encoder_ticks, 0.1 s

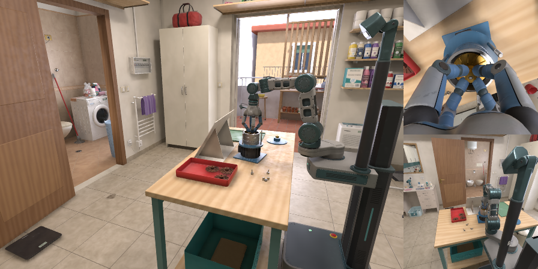R joints -41 53 4 101 0 75 151, 520 34 189, 0 0 -100, -96 -29 0, 17, tips 0 -18 157, 18 0 156, 0 18 156, -18 0 157. Torso joints 580. Base. Camera 291 1434 585, 36 -88 -29, -93 -38 -1
1586,2653,2098,3194,2046,2900,3762,17,0,-18,157,18,0,156,0,18,156,-18,0,157,580,0,0,2048

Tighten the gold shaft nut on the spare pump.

1589,2649,2096,3192,2046,2903,3740,3,0,-18,156,17,0,156,0,17,156,-19,0,157,580,0,0,2048
